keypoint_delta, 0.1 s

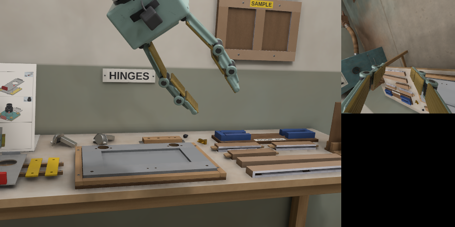R 83 102 688, 60 74 29, -80 56 23, 82. Camera 377, 1 21 98, 100 -5 0

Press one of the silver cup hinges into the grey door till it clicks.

R483511548495488543501504490
